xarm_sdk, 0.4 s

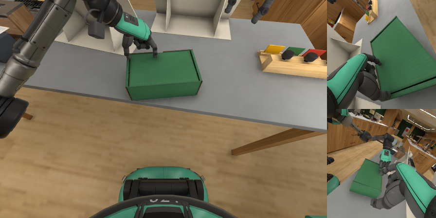R 554 -204 231, -23 28 -93, 4 96 28, 43, tips 16 6 125, 22 90 127, 6 36 72, -9 35 66, -20 36 59. L 562 81 93, 13 8 -99, -23 97 5, 48, tips 11 -4 124, 18 -97 125, 5 -37 72, -9 -35 66, -20 -36 59. Base. Head 0 47. Camera 188 0 395, 46 0 -89, 0 -100 0
right.set_servo_cartesian([553.9, -203.5, 230.7, 163.3, -13.3, -178.4])
right.set_gripper_position(376)
right.move_thumb(16.1, 5.8, 124.7)
right.move_index(21.9, 90.4, 126.5)
right.move_middle(5.7, 36.2, 72.5)
right.move_ring(-9.5, 34.8, 66.0)
right.move_little(-20.2, 35.8, 58.7)
left.set_servo_cartesian([562.1, 80.6, 93.1, 177.4, 8.5, -167.3])
left.set_gripper_position(422)
left.move_thumb(10.7, -4.3, 124.4)
left.move_index(18.5, -96.7, 124.8)
left.move_middle(5.4, -37.1, 72.5)
left.move_ring(-9.3, -34.6, 65.6)
left.move_little(-20.3, -35.6, 58.7)
base.move(0.0, 0.0, 0.0)
head.move(0.1, 46.9)

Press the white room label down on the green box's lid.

right.set_servo_cartesian([548.4, -215.2, 280.1, 162.0, -12.4, -181.7])
right.set_gripper_position(245)
right.move_thumb(14.8, 19.2, 124.8)
right.move_index(14.7, 76.1, 125.8)
right.move_middle(5.7, 43.3, 74.3)
right.move_ring(-9.5, 40.0, 66.1)
right.move_little(-20.9, 39.1, 59.6)
left.set_servo_cartesian([561.7, 89.0, 192.6, 177.6, 7.9, -166.5])
left.set_gripper_position(328)
left.move_thumb(14.7, -9.1, 124.5)
left.move_index(15.0, -85.3, 125.8)
left.move_middle(6.1, -43.2, 74.3)
left.move_ring(-10.4, -40.5, 65.7)
left.move_little(-21.0, -38.9, 59.6)
base.move(0.1, -0.1, 0.0)
head.move(0.2, 46.9)
